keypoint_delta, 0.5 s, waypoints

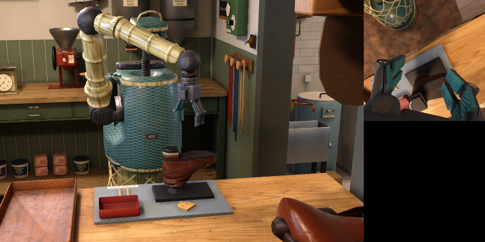R 29 501 1836, 1 100 0, 81 0 -58, 83. Camera 1629, 0 26 96, 100 0 0

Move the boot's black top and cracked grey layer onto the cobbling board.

R454525399549500524450499470
